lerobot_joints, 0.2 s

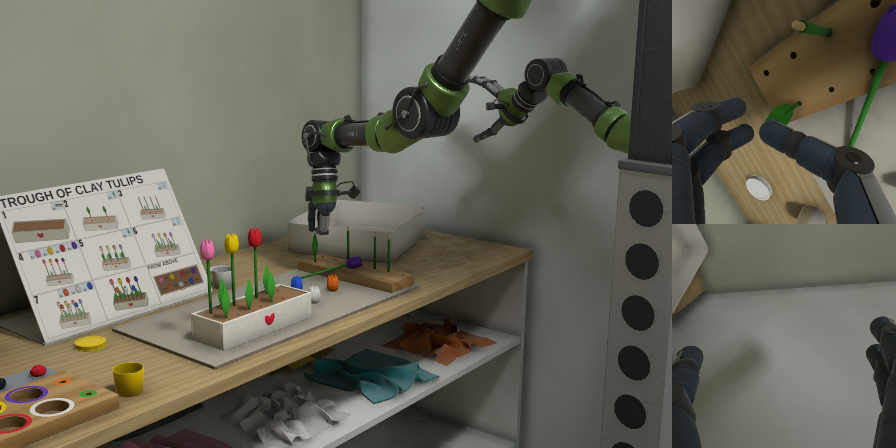R joints 4 -12 130 0 -75 0, 572 -253 372, 99 -7 -12, 12 0 99, 126, tips 0 -75 146, 12 74 147, -12 74 147. L joints -3 32 50 -8 -96 -25, 672 180 103, 37 -18 -91, -80 44 -41, 8, tips 0 -9 135, 12 -37 146, -12 -31 147. Torso joints 776. Base. Camera -872 1472 611, 73 -64 -23, -66 -75 0
{"right_j1.pos": 3.6, "right_j2.pos": -12.4, "right_j3.pos": 130.2, "right_j4.pos": -0.4, "right_j5.pos": -74.6, "right_j6.pos": 0.2, "right_grip.pos": 100, "right_thumb_x.pos": 0.0, "right_thumb_y.pos": -74.9, "right_thumb_z.pos": 145.6, "right_index_x.pos": 11.5, "right_index_y.pos": 73.7, "right_index_z.pos": 146.7, "right_middle_x.pos": -11.5, "right_middle_y.pos": 73.7, "right_middle_z.pos": 146.7, "left_j1.pos": -3.2, "left_j2.pos": 31.9, "left_j3.pos": 50.4, "left_j4.pos": -7.6, "left_j5.pos": -95.9, "left_j6.pos": -25.0, "left_grip.pos": 7, "left_thumb_x.pos": 0.0, "left_thumb_y.pos": -8.8, "left_thumb_z.pos": 134.6, "left_index_x.pos": 11.5, "left_index_y.pos": -37.3, "left_index_z.pos": 146.5, "left_middle_x.pos": -11.5, "left_middle_y.pos": -31.3, "left_middle_z.pos": 147.0, "t1.pos": 776.2, "forward.pos": 0.0, "left.pos": 0.0, "turn_left.pos": 0.0}

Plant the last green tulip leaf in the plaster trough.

{"right_j1.pos": 3.6, "right_j2.pos": -12.4, "right_j3.pos": 130.2, "right_j4.pos": -0.4, "right_j5.pos": -74.6, "right_j6.pos": 0.2, "right_grip.pos": 100, "right_thumb_x.pos": 0.0, "right_thumb_y.pos": -74.8, "right_thumb_z.pos": 145.6, "right_index_x.pos": 11.5, "right_index_y.pos": 73.6, "right_index_z.pos": 146.8, "right_middle_x.pos": -11.5, "right_middle_y.pos": 73.6, "right_middle_z.pos": 146.8, "left_j1.pos": -3.2, "left_j2.pos": 32.7, "left_j3.pos": 45.3, "left_j4.pos": -7.9, "left_j5.pos": -91.4, "left_j6.pos": -24.2, "left_grip.pos": 6, "left_thumb_x.pos": 0.0, "left_thumb_y.pos": -9.6, "left_thumb_z.pos": 134.3, "left_index_x.pos": 11.5, "left_index_y.pos": -37.7, "left_index_z.pos": 146.5, "left_middle_x.pos": -11.5, "left_middle_y.pos": -31.5, "left_middle_z.pos": 147.4, "t1.pos": 776.3, "forward.pos": 0.0, "left.pos": 0.0, "turn_left.pos": 0.0}
